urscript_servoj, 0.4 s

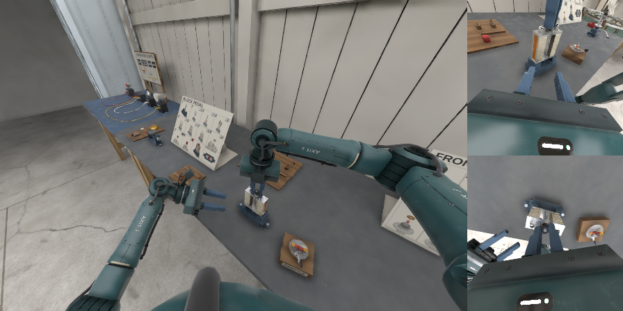R joints 77 37 -79 105 -99 96 89, 442 -137 146, -1 0 -100, -39 -92 0, 16. L joints 24 7 -18 83 -98 85 -75, 452 -20 91, -12 -93 -34, -99 14 -2, 40. Torso joints 446. Base. Camera 115 -13 548, 79 -11 -60, -14 -99 0
servoj([1.3422, 0.6524, -1.3714, 1.8252, -1.7262, 1.6723, 1.5490]) # right
rq_move(219) # right
servoj([0.4208, 0.1156, -0.3158, 1.4453, -1.7098, 1.4897, -1.3072]) # left
rq_move(162) # left
set_torso([0.446])
set_base([0.000, 0.000, 0.0000])

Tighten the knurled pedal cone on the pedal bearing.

servoj([1.3018, 0.6450, -1.3182, 1.8267, -1.7577, 1.7065, 2.4390]) # right
rq_move(255) # right
servoj([0.4208, 0.1157, -0.3159, 1.4444, -1.7097, 1.4894, -1.3081]) # left
set_base([0.000, 0.000, -0.0001])
